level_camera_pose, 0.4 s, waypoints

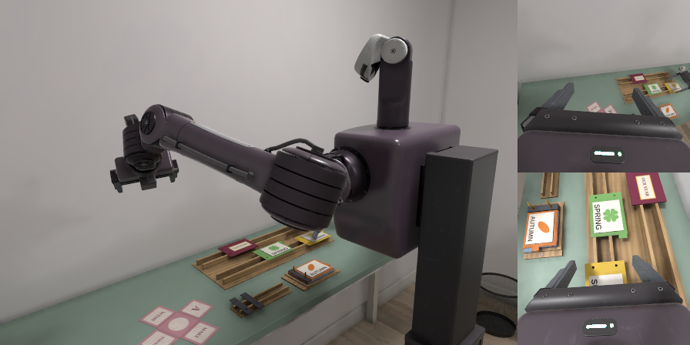R 159 582 1320, -50 77 -39, -62 0 78, 106. L -273 227 824, -26 56 79, 93 -8 36, 110. Base. Camera 648, -1 25 97, 100 3 0
R540646580450577461438500578106 L432557456474556579593492536110 B500500500

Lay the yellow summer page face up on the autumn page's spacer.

R539653580451578460437500578105
